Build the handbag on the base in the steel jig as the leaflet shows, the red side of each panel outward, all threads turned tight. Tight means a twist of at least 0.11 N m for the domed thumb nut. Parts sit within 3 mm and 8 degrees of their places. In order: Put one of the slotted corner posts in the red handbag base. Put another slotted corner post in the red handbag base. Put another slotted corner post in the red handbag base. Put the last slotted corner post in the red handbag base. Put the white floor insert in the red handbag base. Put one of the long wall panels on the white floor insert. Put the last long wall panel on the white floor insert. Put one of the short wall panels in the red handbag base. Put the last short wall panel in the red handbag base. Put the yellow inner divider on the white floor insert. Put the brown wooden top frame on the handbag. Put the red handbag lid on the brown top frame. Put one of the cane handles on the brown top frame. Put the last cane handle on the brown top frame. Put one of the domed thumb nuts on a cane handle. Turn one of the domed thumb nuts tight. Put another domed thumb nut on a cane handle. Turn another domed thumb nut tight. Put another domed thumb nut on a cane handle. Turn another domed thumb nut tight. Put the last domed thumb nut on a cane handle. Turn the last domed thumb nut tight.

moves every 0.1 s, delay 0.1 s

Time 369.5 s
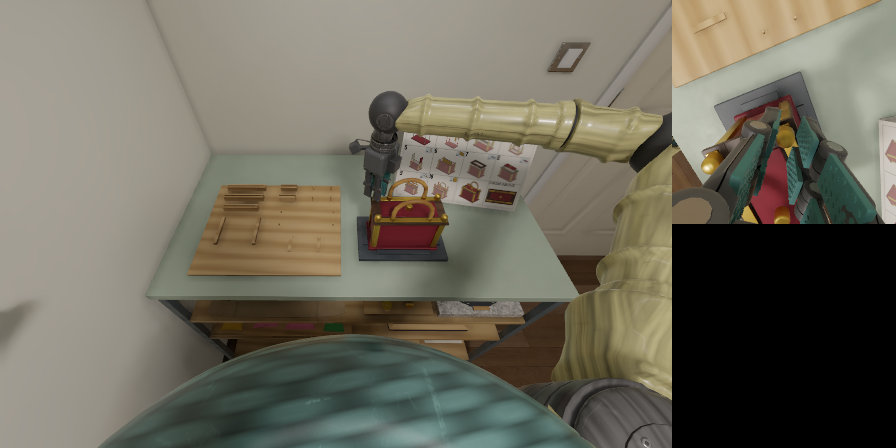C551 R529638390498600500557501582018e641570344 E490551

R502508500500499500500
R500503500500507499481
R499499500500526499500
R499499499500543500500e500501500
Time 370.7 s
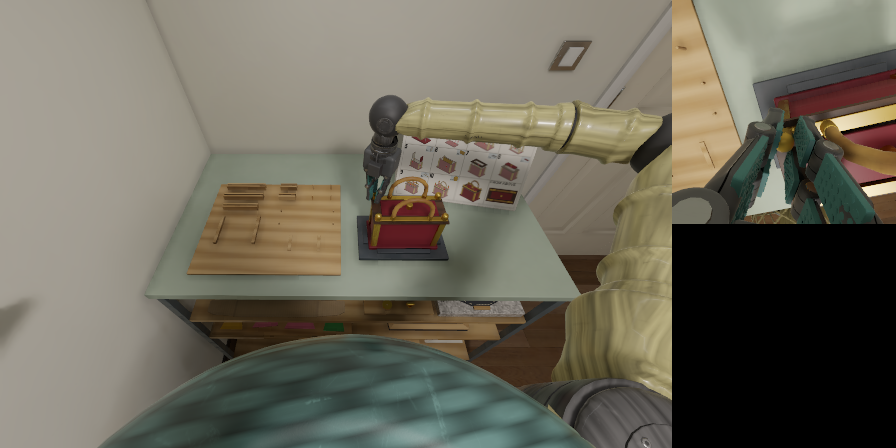C551 R530640390499600501582501442013e641570344 E490551

R499499500500551500500e499501501
R499499499500551500500
R500499499500551501500
R500499499499551501500e501502499
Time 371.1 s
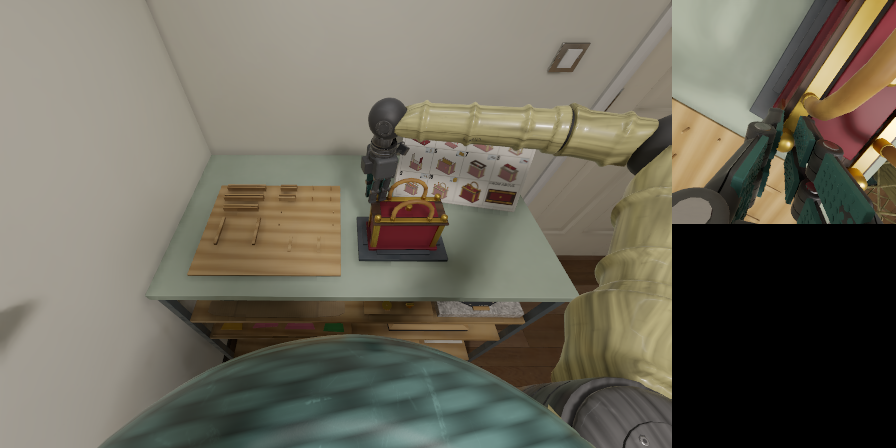C551 R530641390499600501518501402013e641571344 E490551

R500499499499551500500
R499499500499550500500
R499499500500550500500e500500500
R499499499500551500500
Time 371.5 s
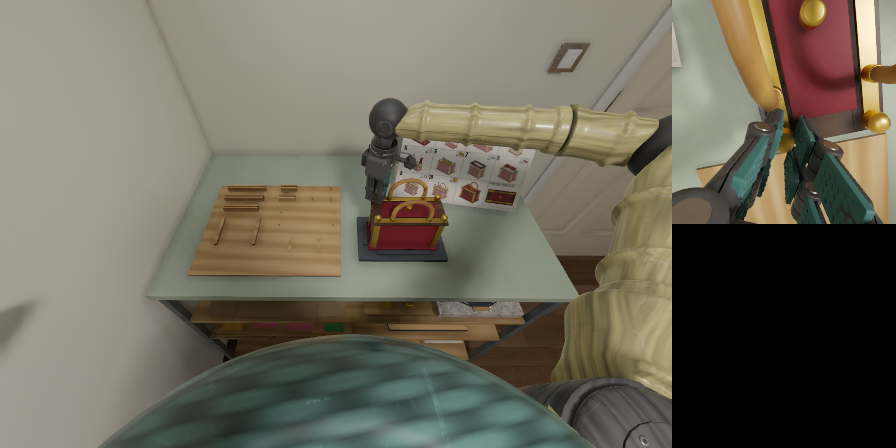C551 R530641390499600500444500417013e641571344 E490551

R500499499499551500500
R500499499499550500500e500501500
R499499499500550500500
R499499500500551500500
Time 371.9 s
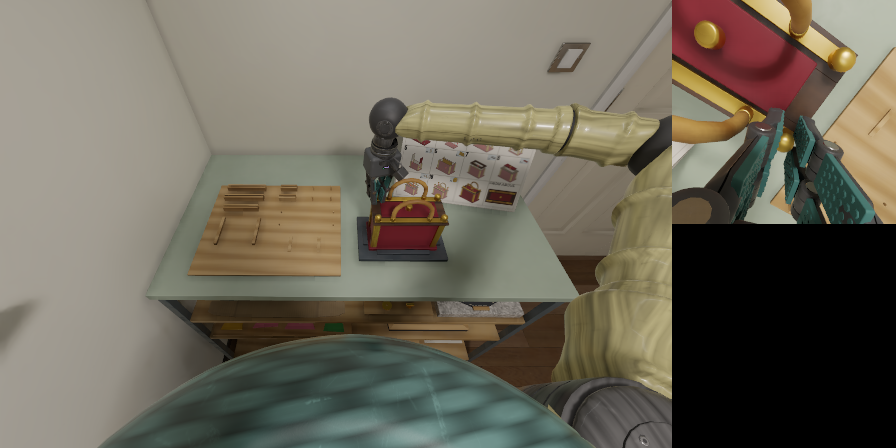C551 R530641390499600500402499480013e641571344 E490551

R499499500499551500500e500499500
R499499499499550500500
R500499499500551500500e499501500
R500499499500551500500
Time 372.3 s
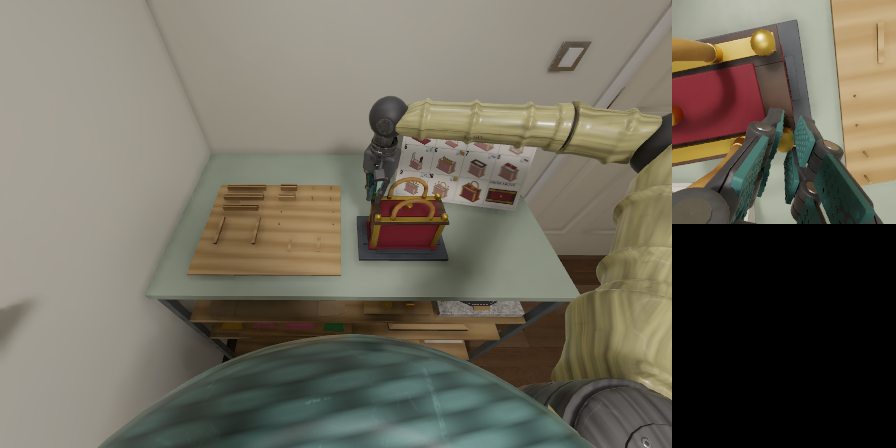C551 R530640390499600500416499554013e641570344 E490551

R500499499499550500500
R499499500499550500500e501501500
R499499500500551500500
R499499499500545500510
